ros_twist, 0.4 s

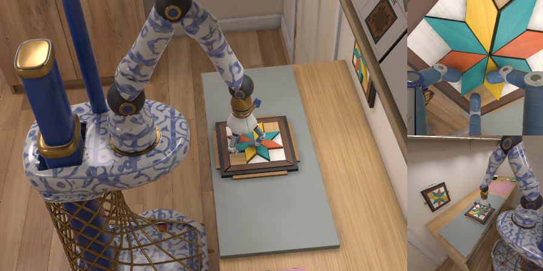R 394 -12 851, 0 1 -100, 38 -92 -2, 40, tips 0 -31 133, 23 13 133, -23 13 132. Base. Camera 283 -1316 2230, 0 70 -71, 100 -6 -7

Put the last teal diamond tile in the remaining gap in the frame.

twist: {linear: {x: 0.013, y: 0.012, z: 0.122}, angular: {x: 0.00, y: 0.00, z: 0.00}}
gripper: {position: 0.051}
thumb: {thumb_x: 0.000, thumb_y: 0.000, thumb_z: 0.000}
index: {index_x: 0.007, index_y: 0.004, index_z: 0.001}
middle: {middle_x: -0.006, middle_y: 0.004, middle_z: 0.001}
cmd_vel: {linear: {x: 0.000, y: 0.000}, angular: {z: 0.000}}
